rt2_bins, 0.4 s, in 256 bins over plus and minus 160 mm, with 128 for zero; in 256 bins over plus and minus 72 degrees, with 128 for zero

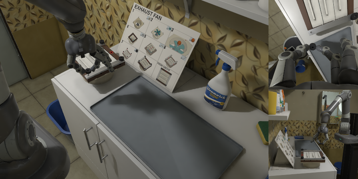R 464 180 179, 11 4 -99, 82 -57 7, 21, tips 0 -25 175, 30 96 176, 0 19 177, -30 94 176. Camera 26 -463 809, 53 47 -71, 65 -76 -2

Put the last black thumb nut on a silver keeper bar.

0 139 148 130 122 130 156 244 128 128 128 128 128 128 128 128 128 128 128 128
